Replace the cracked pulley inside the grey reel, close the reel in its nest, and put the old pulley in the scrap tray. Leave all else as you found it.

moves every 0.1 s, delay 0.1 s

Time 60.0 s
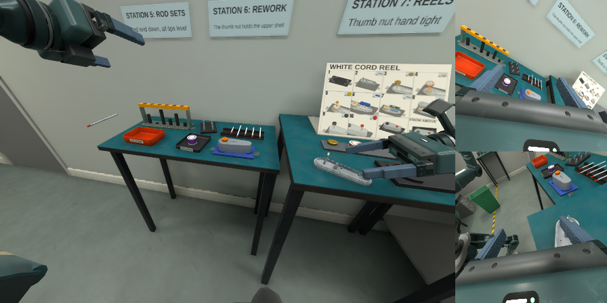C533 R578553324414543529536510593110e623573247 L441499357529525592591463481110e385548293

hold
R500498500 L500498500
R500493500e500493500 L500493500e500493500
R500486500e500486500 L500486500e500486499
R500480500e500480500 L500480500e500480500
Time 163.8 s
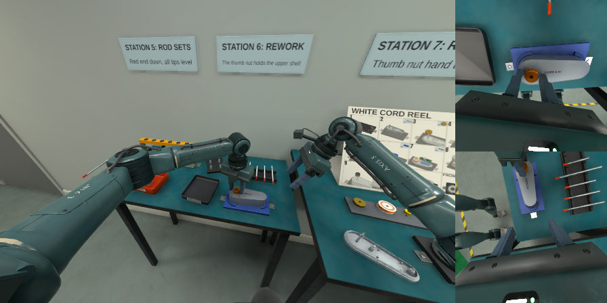C533 R556590347457590509520500598068e605567276 L510616356500600500595500470035e444557321

L500501500500443499500
L499500500500443499500
L500500500499444500500e501502499
L500500500499444500500
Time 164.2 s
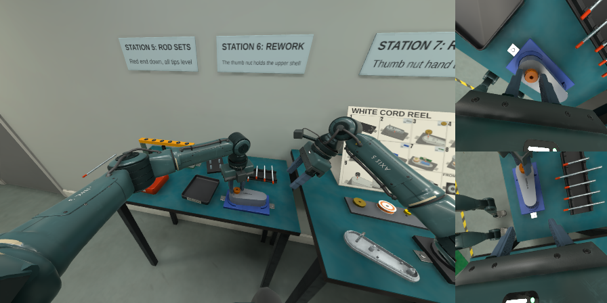C533 R556590347457590509520500598068e605567276 L511616356500600500587500549035e444560321

L500500500500444500500
L500500500500444500500
L500500500500444499500
L500500500500443499500e500504499
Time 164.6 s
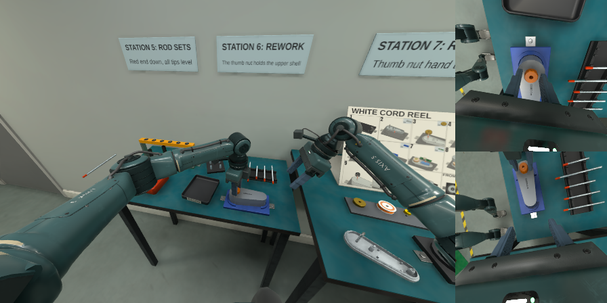C533 R556590347457590509520500598068e605567276 L511616356500600500523500597035e444562320

L500500500500444500500
L500500500500444500500
L500501499500444500500
L500500500500443499500
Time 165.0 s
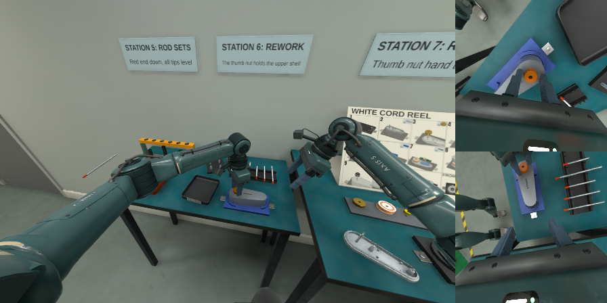C533 R556590347457590509520500598068e605567276 L510616356500600500445499583035e445565319

L500500500500443499500e501505499
L500501500500444500500
L500500500500444500500
L500500500500444499500
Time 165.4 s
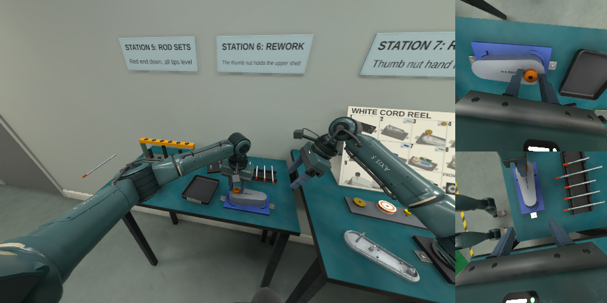C533 R556590347457590509520500598068e605567276 L511616356499600500401499516035e446567318

L500500500500444499500
L500500500500444499500e502506498
L500500500500444500500
L500500500500444500500
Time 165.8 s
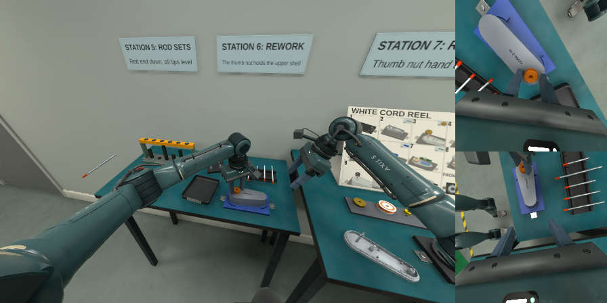C533 R556590347457590509520500598068e605567276 L510616356499600501421500439035e447570317

L500500499500444499500
L500500500500443499500
L500501500500443499500e504507497
L500501500500448500500
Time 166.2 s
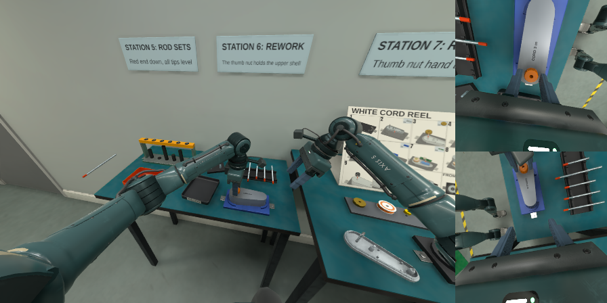C533 R556590347457590509520500598068e605567276 L511616356500600500491500400035e449574315

L500500500500466500500
hold
hold
hold
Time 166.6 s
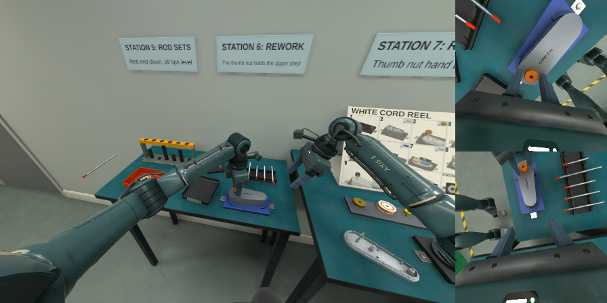C533 R556590347457590509520500598068e605567276 L511616356500600500521500402035e449576315

L500500500500500500465
hold
hold
hold
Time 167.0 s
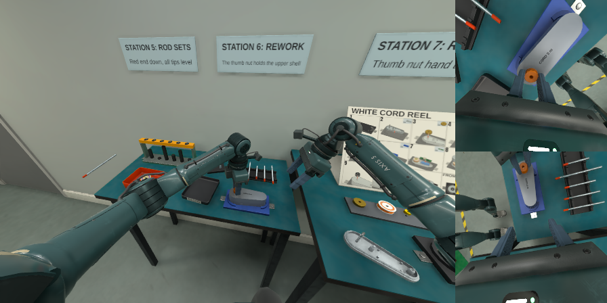C533 R556590347457590509520500598068e605567276 L511616356500600500521500402025e449576315

L500500500500513500500
L500500500500534500500
L500500500500550500500
L500500500500556501500
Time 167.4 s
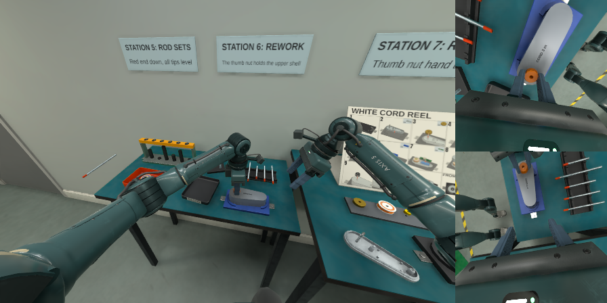C533 R556590347457590509520500598068e605567276 L511616356500600500479500402025e448574316

L500500500500556501500e495489505
L500500500500556500500
L500500500500556500500
L500500500500556501500
